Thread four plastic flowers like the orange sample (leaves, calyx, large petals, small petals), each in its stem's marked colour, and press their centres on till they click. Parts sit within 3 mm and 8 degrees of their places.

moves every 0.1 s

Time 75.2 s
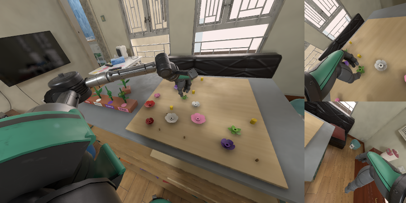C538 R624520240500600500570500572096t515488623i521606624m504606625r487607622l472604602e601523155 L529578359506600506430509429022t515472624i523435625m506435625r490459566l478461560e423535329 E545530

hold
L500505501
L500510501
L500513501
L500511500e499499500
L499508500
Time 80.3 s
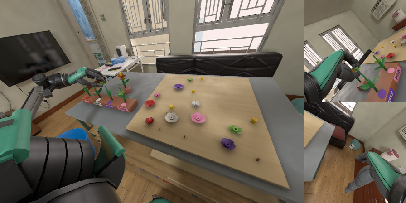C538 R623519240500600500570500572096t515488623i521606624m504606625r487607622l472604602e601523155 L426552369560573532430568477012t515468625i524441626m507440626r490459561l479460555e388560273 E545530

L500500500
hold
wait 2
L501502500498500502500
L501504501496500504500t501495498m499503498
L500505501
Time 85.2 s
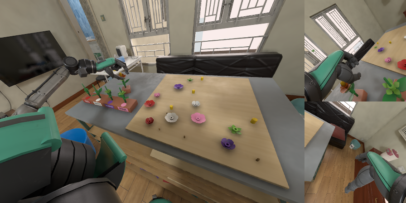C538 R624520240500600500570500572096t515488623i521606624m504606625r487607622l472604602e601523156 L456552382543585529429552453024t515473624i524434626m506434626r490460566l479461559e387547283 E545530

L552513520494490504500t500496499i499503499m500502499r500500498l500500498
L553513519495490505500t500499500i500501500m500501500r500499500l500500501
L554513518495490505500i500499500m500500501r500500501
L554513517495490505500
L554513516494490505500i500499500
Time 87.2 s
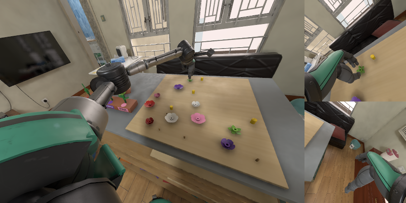C538 R624520240500600500570500572096t515488623i521606624m504606625r487607622l472604602e601523155 L549579401504600508461509409022t515472624i523435625m506435626r490460566l479461560e460535336 E545530

hold
hold
L500504501500499501500
L500509501500498501500e503499500
L500513500
L500511500
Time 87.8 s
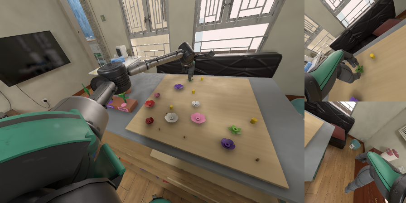C538 R624520240500600500570500572096t515488623i521606624m504606625r487607622l472604602e601523155 L549581401503600508462509408022t515472624i523435625m506435626r490460566l479461560e461535336 E545530

L500509500
L500506500
hold
L500501500
Lt500497500i500502500m500504499
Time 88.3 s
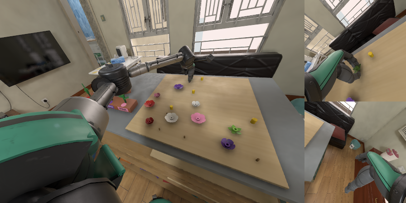C538 R624520240500600500570500572096t515488623i521606624m504606625r487607622l472604602e601523155 L549584401503600508462509408022t515472624i523435625m506435626r490460566l479461560e461536336 E545530

Lt500495500i500504500m500506499
Li500504500m500506500
Lt500498500i500505500m500505500
Lt500497499i500501499m500501499l500500499
Lt500495498r500499498l500500498
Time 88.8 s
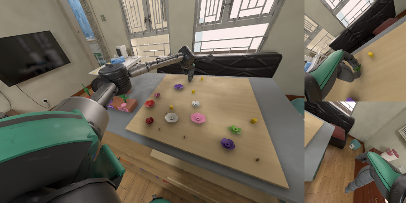C538 R624520240500600500570500572096t515488623i521606624m504606625r487607622l472604602e601523155 L549584401503600508462509408015t515470625i524439625m507440626r490460566l479461560e461536336 E545530

Lt500493499i500501500m500502499r500500497l500500497
L500496500i500503500r500500497
L499492500r500500497l501500498
L500486500
L500484500t501495498i499503499m499504498r500499498l500499498
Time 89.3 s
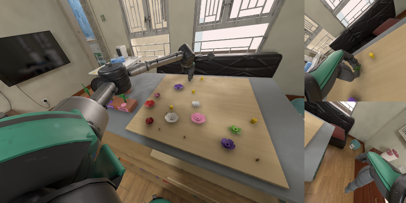C538 R624520240500600500570500572096t515488623i521606624m504606625r487607622l472604602e601523155 L549582401503600508462509408014t515468625i524438626m507439626r490460562l479461556e461536336 E545530

L500489499
hold
hold
hold
hold
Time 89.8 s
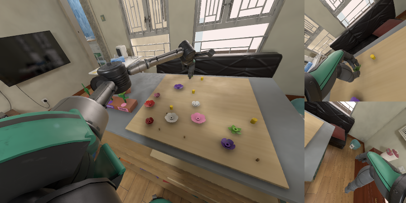C538 R624520240500600500570500572096t515488623i521606624m504606625r487607622l472604602e601523155 L549579401503600508462509408012t515467624i524439625m506440625r490459561l478460555e461535336 E545530

L492495500501500499500
L482490500502501499500
L468485500503503498500
L459484499504504497500
L451483499504504496500
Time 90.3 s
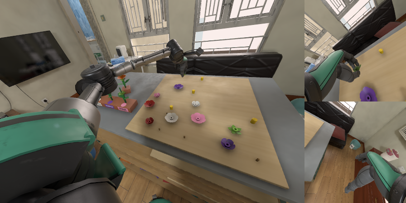C538 R624520240500600500570500572096t515488623i521606624m504606625r487607622l472604602e601523155 L535573401507599513459515410012t515467624i524439625m506440625r490459561l478460555e447534336 E545530

L447482498504505496500
L445482498504505496500
L445482497505505496500
L445482497505505496500
L446481496505505497500
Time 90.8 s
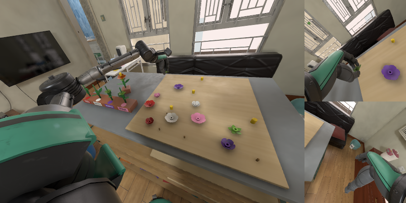C538 R624520240500600500570500572096t515488623i521606624m504606625r487607622l472604602e601523155 L507564401516596521453526416012t515467624i524439625m506440625r490459561l478460555e419534326 E545530

L446482496504505497500
L446482495504505496500
L446482494505504496500
L446481493505504496500e467504463
L446482492505505496500t500497500e472507463
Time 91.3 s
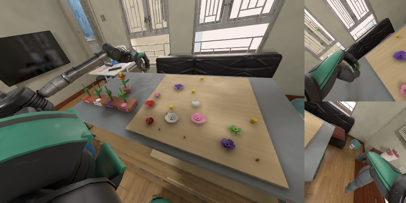C538 R624520240500600500570500572096t515488623i521606624m504606625r487607622l472604602e601523156 L480554398524593528448537423012t515467624i524439625m506440625r490459561l478460555e399534308 E545530

L446482491504505496500e476509464
L446485490504505496500
L446486490505505496500
L445492489505505497500
L445496487505505496500m501501500e490520469
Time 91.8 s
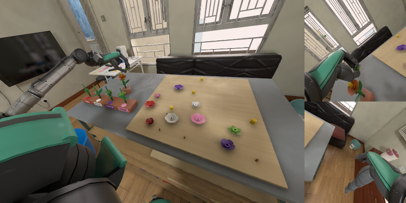C538 R624520241500600500570500572096t515488623i521606624m504606625r487607622l472604602e601523155 L452548393533588534445547431012t515467625i524439625m506441625r490459561l478460555e388540290 E545530

L444500486505505496500e494526473
L445502485505506496500
L445503485505506496500
L445504484505505496500
L445505483505505497500
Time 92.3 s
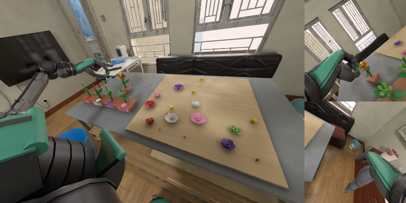C538 R624520240500600500570500572096t515488623i521606624m504606625r487607622l472604602e601523155 L424548385544581539444558441013t515467625i524439625m507440625r490459561l478460555e387553278 E545530

L447505483505505497500
L453505485505505497500
L461506488504504497500
L475508492
L487509496
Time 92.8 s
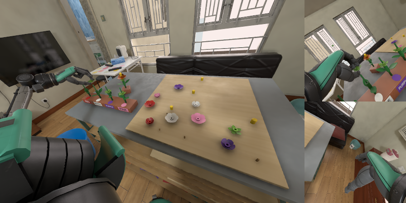C538 R624520240500600500570500572096t515488623i521606624m504606625r487607622l472604602e601523155 L404551379550576541443565449013t515467625i524439625m507440625r490459561l478460555e388559275 E545530

L495506499500501500500
hold
L500500500500500500500
L500500500
hold
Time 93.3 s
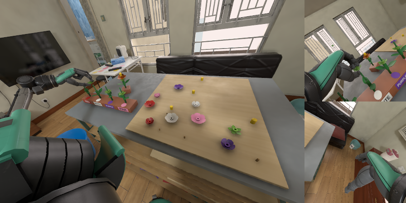C538 R624520240500600500570500572096t515488623i521606624m504606625r487607622l472604602e601523155 L403553379550576541443565450013t515467625i524439625m507440625r490459561l478460555e388559275 E545530

hold
L500502501
L500505501
L500507501
L499507500
L500505500
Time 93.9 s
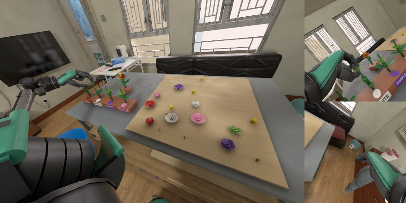C538 R624520240500600500570500572096t515488623i521606624m504606625r487607622l472604602e601523155 L403555379550576541443565450013t515467625i524439625m507440625r490459561l478460555e388560275 E545530

L500505500
L500506500
L500508500
L500511500
L500514500
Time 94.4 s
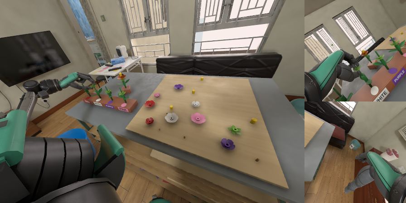C538 R624520240500600500570500572096t515488623i521606624m504606625r487607622l472604602e601523155 L403559380550576541443565450013t515467625i524439625m507440625r490459561l478460555e389562275 E545530

L500514499
L500511499
L500508500
L500506500m499503499
L500503500
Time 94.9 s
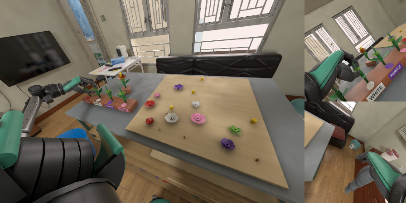C538 R624520240500600500570500572096t515488623i521606624m504606625r487607622l472604602e601523155 L403565379550576541443565450012t515467625i524439625m507440625r490459561l478460555e390564274 E545530

hold
hold
hold
Lt500497499m500501499
Lt500499500i500501500m500501500
Lt500501500i500499500m500499500
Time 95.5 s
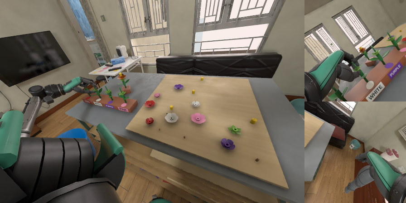C538 R624520240500600500570500572096t515488623i521606624m504606625r487607622l472604602e601523155 L403565379550576541443565450013t515467625i524438625m506440625r490459561l478460555e390564274 E545530

Lt500502500i500498500m500499500
Lt500502500i500498500m500498500
L500500500t500503500i500497500m500497500
Lt500506500i500494500m500493500r500500501l500500501
Lt500510500i500489500m500489500r500500502l500501502
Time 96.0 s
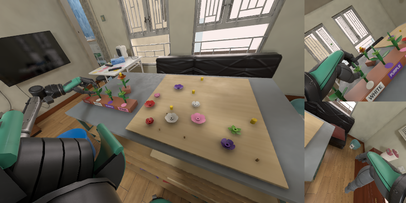C538 R624520240500600500570500572096t515488623i521606624m504606625r487607622l472604602e601523155 L403565379550576541443565450024t515473625i524433625m506434625r490459561l478460555e390564274 E545530

Lt500514500i500485500m500485500r500501503l501501503
Li500490500r500501503l501501503
Lr500500502l500500502
Lt500505500r500500502l500500502
Lt500506500
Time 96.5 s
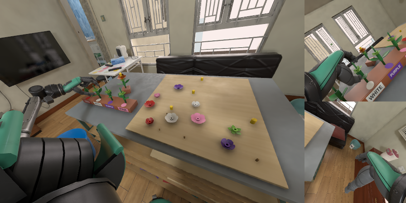C538 R624520240500600500570500572096t515488623i521606624m504606625r487607622l472604602e601523155 L403565379550576541443565450045t515482624i524421625m506421625r490460565l479461559e390564274 E545530

Lt501506500
L499499500t501507500
L499492500t501507500
L499482500t501507500
L501469500t500503500
L503462500t500497500i500503500m500503500
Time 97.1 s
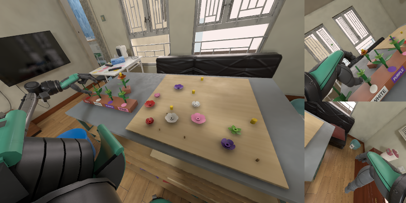C538 R624520240500600500570500572096t515488623i521606624m504606625r487607622l472604602e601523155 L403558380550576541443565450053t516489624i524421625m506421625r490460566l479461560e389561275 E545530

L512466501500501501500t499490500i500508500m500508500
L523476503499502502500t499487500i500512500m500512500
L537489506499503503500t500488500i500511500m500510500
L548498508499504504500t500491500i500505500m500505500
L555504508498505504500t500498500i500502500m500502500
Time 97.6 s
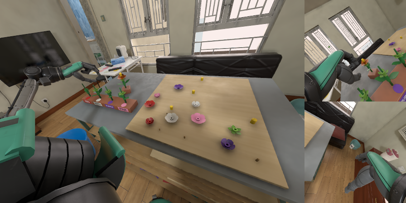C538 R624520240500600500570500572096t515488623i521606624m504606625r487607622l472604602e601523155 L418548382548579538438562451025t515474624i524434625m506434625r490460566l479461560e388556278 E545530

L556505507498505504500t500498500i500501500
L557505506499505504500t500498499i500503499m500503499r500500499l500500499
L556505505499505505500t500499500i500501500m500501500r499500500l501500500
L557505504498505505500t500498500i500501500m500501500
L557506503498505505500t500498500i499501500m500501500r500499498l500500498
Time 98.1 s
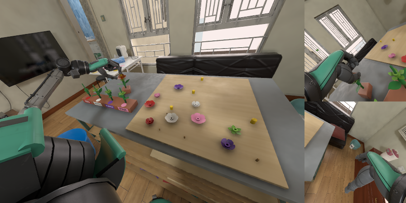C538 R624520240500600500570500572096t515488623i521606624m504606625r487607622l472604602e601523155 L447551384544584531429554455021t515472624i524436625m506435625r490460566l479461560e388551284 E545530

L557507500499506504500t500500501i500499500m500499500r500500501l500501500
L556508498499506504500t500501500r500500501l500500501
L555509495498505505500l500500501e508489523
L555509492498505505500
L555509489498506505500
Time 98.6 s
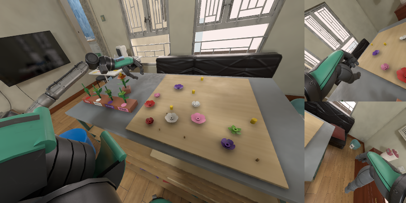C538 R624520240500600500570500572096t515488623i521606624m504606625r487607622l472604602e601523155 L476556382539589524420546461022t515472624i524435625m506434625r490460566l478461560e392545296 E545530

L554509486498506505500
L553509482498506505500
L552509479499506505500
L550509475499505505500
L548509471498505505500
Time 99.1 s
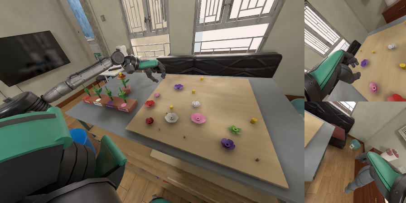C538 R624520240500600500570500572096t515488623i521606624m504606625r487607622l472604602e601523155 L501561373534593517413537468022t515472624i524435625m506434625r490460566l478461560e399538309 E545530

L546509468498506505500
L544509466498506505500
L542510463498506505500
L540509461498505505500
L538508459498505505500
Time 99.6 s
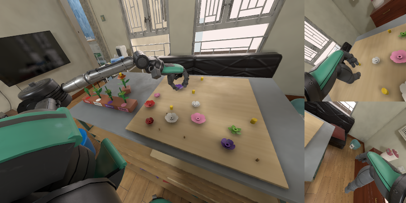C538 R624520240500600500570500572096t515488623i521606624m504606625r487607622l472604602e601523155 L525566353525596510407527476022t515472624i524435625m506434625r490460566l478461560e410534320 E545530

L536509457498506505500e527493520
L534509456498506504500e529490519
L533508455498505504500
L532509453498505505500
L531508453498505505500
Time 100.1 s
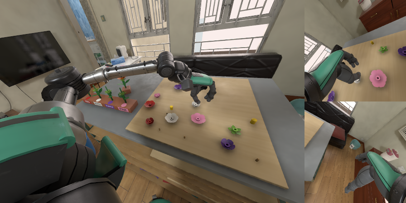C538 R624520240500600500570500572096t515488623i521606624m504606625r487607622l472604602e601523155 L543572330517598505403517485022t515472624i524435625m506434625r490460566l478461560e426530330 E545530

L530508453499505504500e542489514
L528508454499505504500
L525507458498504503500
L521507465498503503500
L514508477499502502500
